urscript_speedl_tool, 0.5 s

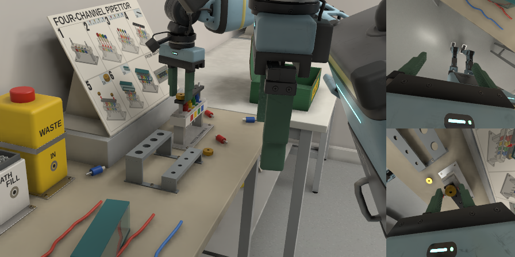R -17 358 1108, 1 100 1, -77 0 64, 40. L 84 177 431, 0 100 0, 10 0 99, 110. Base. Camera 502, 1 38 93, 100 -4 0

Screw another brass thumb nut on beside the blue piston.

speedl(in_tool([-0.002, -0.034, -0.063, -0.01, 0.00, -0.94]), a=5) # right
rq_move(148) # right
speedl(in_tool([0.000, 0.000, 0.000, 0.00, 0.00, 0.00]), a=5) # left
rq_move(0) # left
set_base([0.000, 0.000, 0.000])
